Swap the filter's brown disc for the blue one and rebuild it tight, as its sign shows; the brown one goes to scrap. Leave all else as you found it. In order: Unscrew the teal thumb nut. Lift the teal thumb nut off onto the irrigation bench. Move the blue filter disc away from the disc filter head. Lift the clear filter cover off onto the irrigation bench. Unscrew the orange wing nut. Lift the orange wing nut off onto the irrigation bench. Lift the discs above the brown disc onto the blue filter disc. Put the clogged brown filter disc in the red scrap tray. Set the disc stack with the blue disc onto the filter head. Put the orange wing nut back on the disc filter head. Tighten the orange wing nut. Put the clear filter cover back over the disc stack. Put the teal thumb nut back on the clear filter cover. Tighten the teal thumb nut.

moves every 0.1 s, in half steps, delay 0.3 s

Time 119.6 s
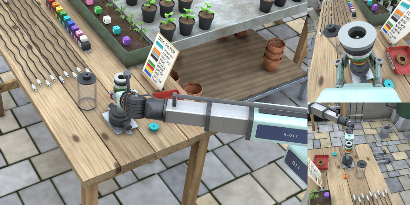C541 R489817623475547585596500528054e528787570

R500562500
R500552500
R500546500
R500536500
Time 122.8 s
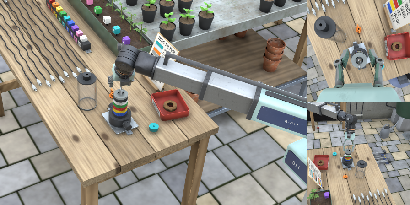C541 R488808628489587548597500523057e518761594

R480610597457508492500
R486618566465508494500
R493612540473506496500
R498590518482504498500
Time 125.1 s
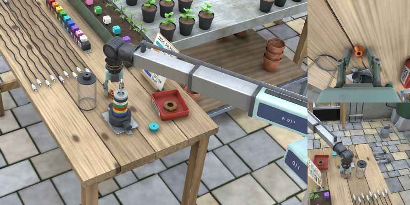C541 R481848660500600500599500514046e502790647

hold
hold
hold
hold
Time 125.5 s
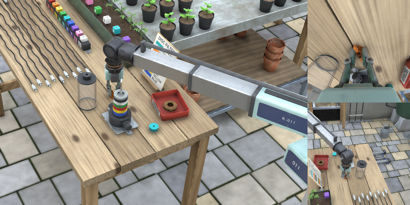C541 R481848660500600500599500514018e502790647

R500476500500496500500
R501448497500488500500
R502408489500472500500
R505380478500458500500
R508362461500446500500
R512356449500440500500
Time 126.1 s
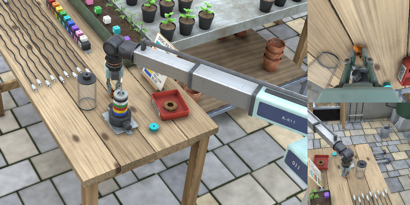C541 R481844660500600500598500518018e502787647

R515358435500438500500
R517362424499440498500
R518368414499444498500
R521376408499448498500
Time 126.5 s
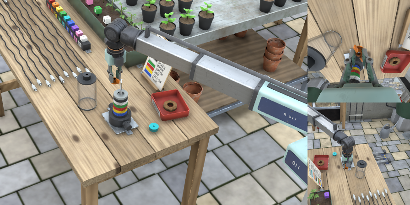C541 R482822654500600500589500546018e504768642

R522388399500452500500
R524404398500458500500
R522434406500468500500
R517468424499478498500
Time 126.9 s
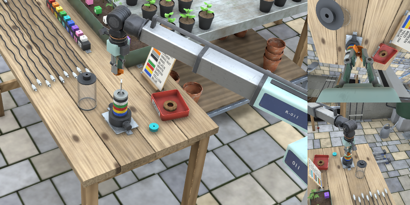C541 R485800640500600500569500572018e507749630

R511502452499486498500
R505522475
R502524492
hold
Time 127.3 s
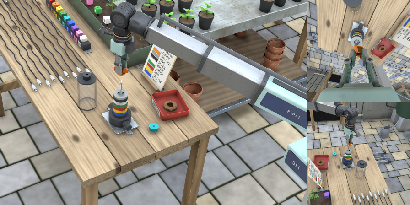C541 R489789625500600501555499583018e511738616

hold
hold
hold
R502522499
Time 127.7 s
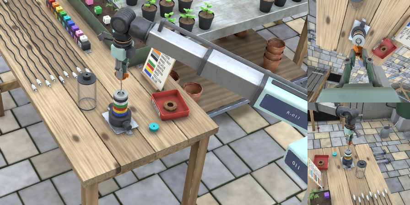C541 R489792623501600500553499585018e511740613

R502544499
R502568499
R500576500
R500570500
R500556500
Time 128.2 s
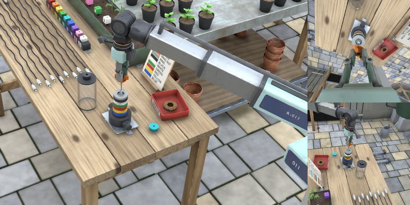C541 R489796623501600500553499585018e512743613

R500544500
R500534500
R500524500
hold
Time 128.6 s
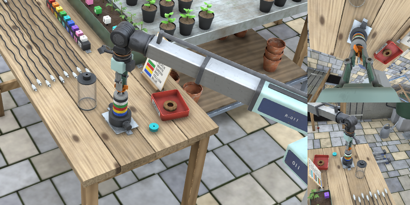C541 R489808623501600500553499585018e512753613

hold
R500504500498546501500
R500504500498594501500
R500504500500634500500
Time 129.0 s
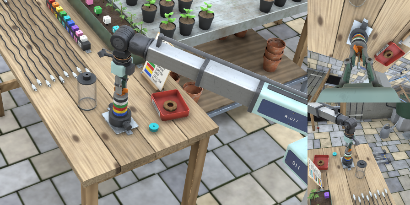C541 R489811623500600500553500585018e512757613

R499504498500646500500
R499504498500650500500
R499504498500650500500
R499504498500652500500
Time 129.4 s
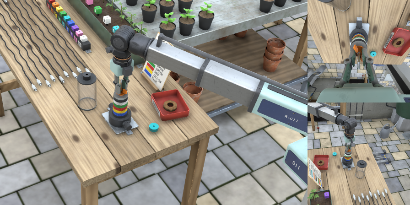C541 R489811623500600500587500549018e512757613

R499504498500652500500
R500504500500652500500
R500504500500652500500
R500504500500652500500
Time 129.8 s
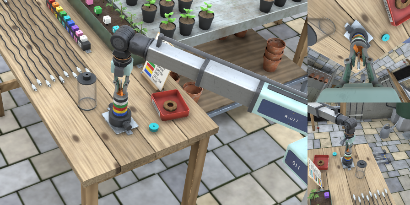C541 R489811623500600500594500467018e512757613

R499504498500652500500
R499504498500650500500
R498504501500650500500
R498504501500650500500
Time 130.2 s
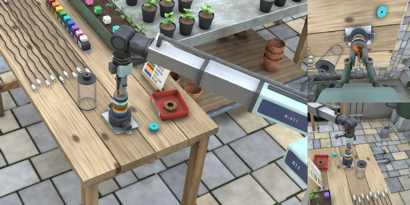C541 R489811623500600500537500407018e512757613

R498504501500652500500
R500504500500652500500
R500504500500652500500
R500504500500652500500
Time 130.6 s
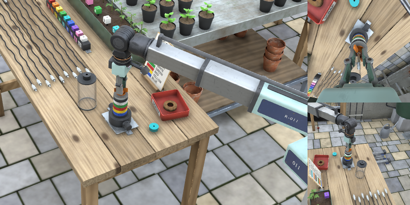C541 R489811623500600500455500411018e512757613

R500504500500652500500
R500504500500652500500
R500504500500652500500
R500504500500652500500
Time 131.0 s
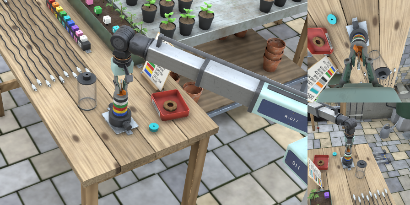C541 R489811623500600500403500476018e512757613

R500504500500652500500
R500504500500650500500
R500504500500650500500
R500504500500652500500
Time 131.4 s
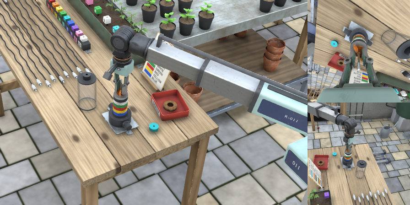C541 R489811623500600500418500557018e512757613

R500504500500644500500
R500504500500604500500
R500504500500558500500
hold
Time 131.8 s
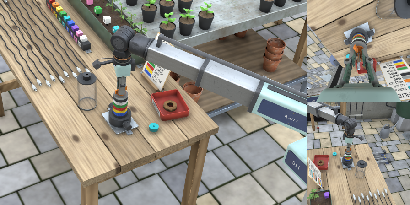C541 R489811623500600500478500598018e512757613

hold
hold
hold
R500504500500500500514
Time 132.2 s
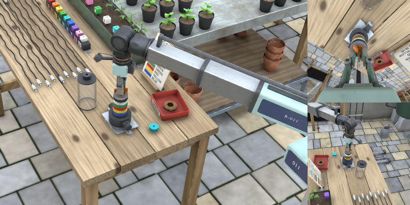C541 R489811623500600500523500597018e512757613

hold
hold
hold
R500498500500474500534
R500498500500428500500
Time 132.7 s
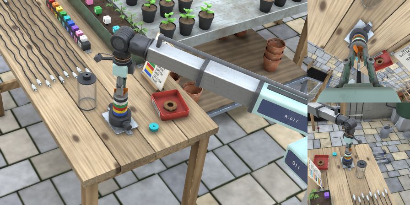C541 R489811623500600500524500597022e512757613

R500498500500382500500
R500500500500356500500
R500500500500346500500
R500500500500344500500
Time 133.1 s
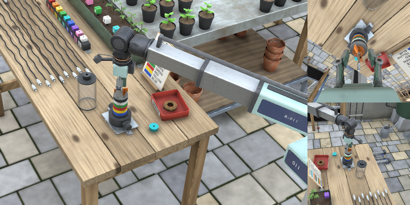C541 R489811623500600500511500599065e512757613

R500500500500342500500
R500500500500342500500
R500500500500342500500
R500500500500344500500
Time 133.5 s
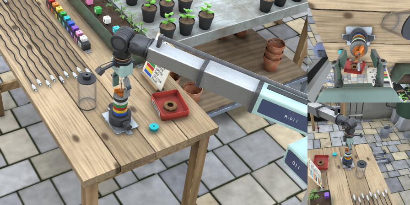C541 R489811623500600500433500575066e512757613

R500500500500344500500
R500500500500344500500
R500500500500342500500
R500500500500342500500
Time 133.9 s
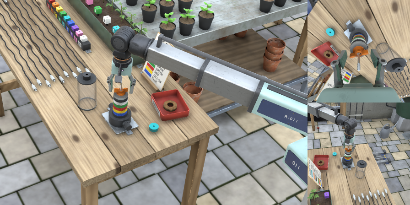C541 R489811623500600500400500494066e512757613

R500500500500342500500
R500498500500344500500
R500498500500344500500
R500498500500344500500
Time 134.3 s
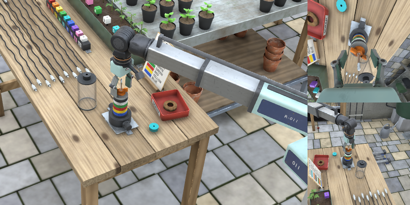C541 R489811623500600500442500419066e512757613

R500500500500342500500
R500500500501342502500
R500500500501342502500
R500500500501344502500
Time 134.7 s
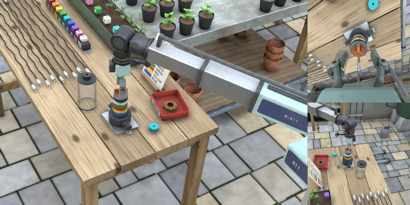C541 R489811623500600500527500404066e512757614

R500500500500344500500
R500500500502344499500
R500500500502342499500
R500500500500342500500
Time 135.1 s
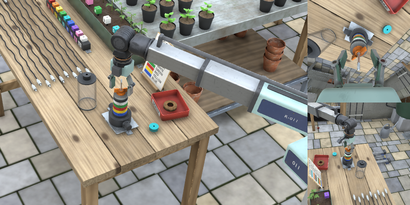C541 R489811623500600500592500461066e512757613

R500500500500360500500
R500500500500390500500
R500500500500430500460
R499500498500464500460
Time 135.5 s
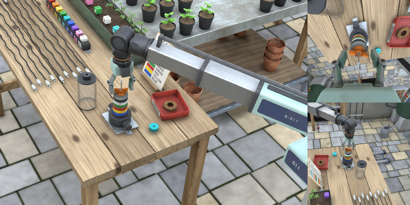C541 R489811623500600500588500547066e512757613

R500500500500486500460
R500500500500496500460
R500500500500500500460
R500500500500500500479
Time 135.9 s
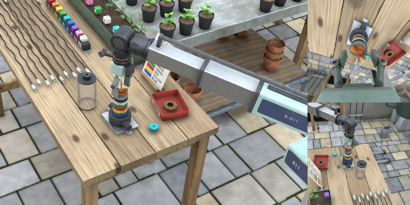C541 R489811623500600500554500584062e512757613

hold
hold
R500500500500526500500
R500500500500572500500
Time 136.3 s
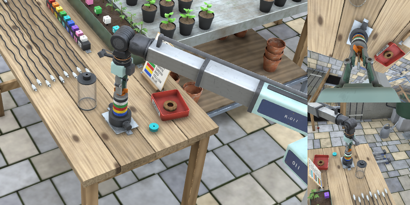C541 R489811623500600500553500585018e512757613

R500500500500614500500
R500500500500638500500
R500500500500646500500
R500500500500650500500
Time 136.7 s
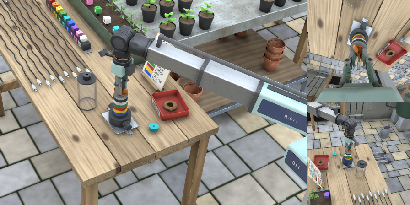C541 R489811623500600500563500577018e512757613

R500500500500650500500
R500500500500650500500
R500500500500650500500
R500500500500650500500
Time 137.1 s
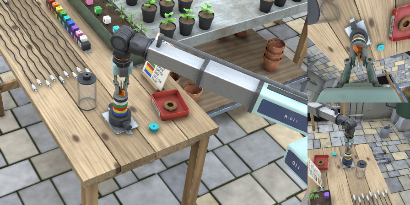C541 R489811623500600500600500508018e512757613

R500500500500650500500
R500500500500650500500
R500500500500650500500
R500500500500650500500
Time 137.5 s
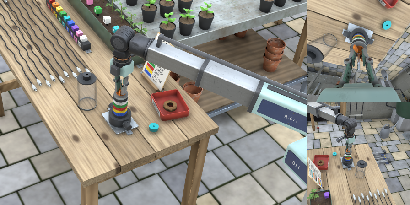C541 R489811623500600500579500438018e512757613

R500500500500650500500
R500500500500650500500
R500500500500650500500
R500500500500650500500
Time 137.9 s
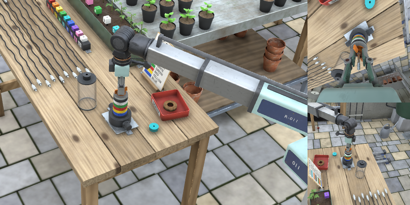C541 R489811623500600500495500400018e512757613

R500500500500650500500
R500500500500650500500
R500500500500650500500
R500500500500650500500
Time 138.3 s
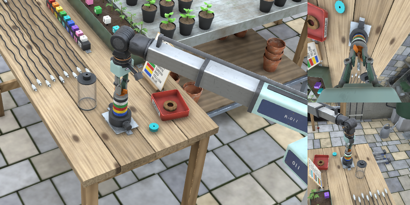C541 R489811623500600500429500430018e512757613

R500500500500650500500
R500500500500650500500
R500500500500650500500
R500500500500650500500
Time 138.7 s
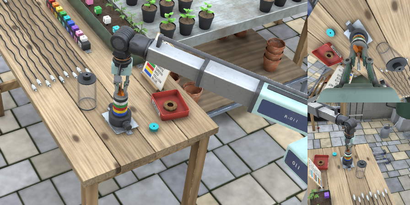C541 R489811623500600500400500508018e512757613

R500500500500650500500
R500500500500650500500
R500500500500626500500
R500500500500580500500
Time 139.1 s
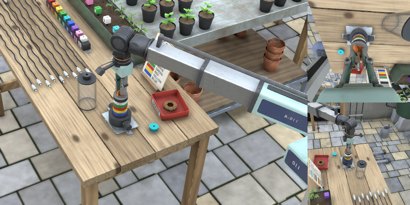C541 R489811623500600500449500586018e512757613

hold
hold
hold
hold
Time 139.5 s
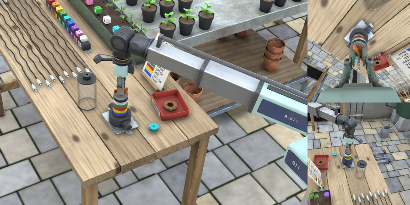C541 R489811623500600500520500598018e512757613

R500500500500500500514
hold
hold
hold
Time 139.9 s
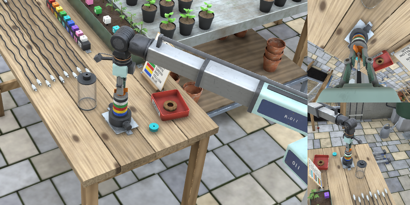C541 R489811623500600500524500597018e512757613

R500500500500492500534
R500500500500450500500
R500500500500402500500
R500500500500364500500
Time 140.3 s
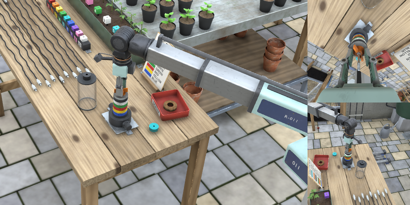C541 R489811623500600500524500597035e512757613

R500500500500350500500
R500500500500346500500
R500500500500344500500
R500500500500342500500
